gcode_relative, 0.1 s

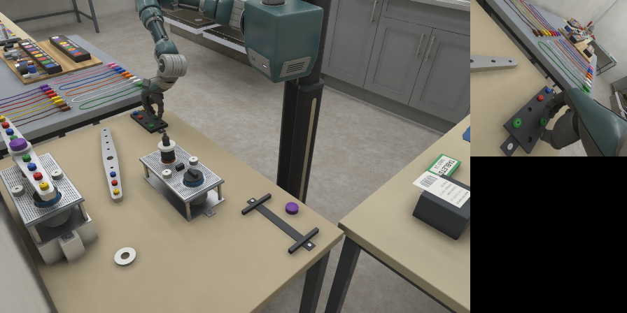R 426 -155 838, -2 0 -100, 47 -88 -1, 25, tips 15 27 124, 24 67 126, 6 67 126, -10 40 66, -21 39 60. Base. Camera 666 937 1458, -36 -71 -60, -89 46 -1

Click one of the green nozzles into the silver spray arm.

G91 G1 X0.0 Y-0.2 Z-4.1 A0.0 B0.0 C0.0 S25.4
